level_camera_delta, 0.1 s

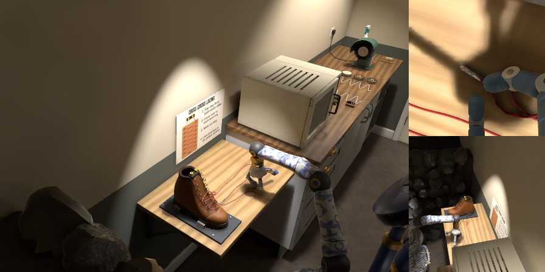R 339 1214 1429, 18 98 13, -78 22 -58, 75, tips 0 -103 132, 15 8 132, -15 8 132. Base. Camera 2038, 3 54 84, 100 -5 0

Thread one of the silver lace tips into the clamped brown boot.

R500501500500500500504t500494496i500500500m500500500 B500500500
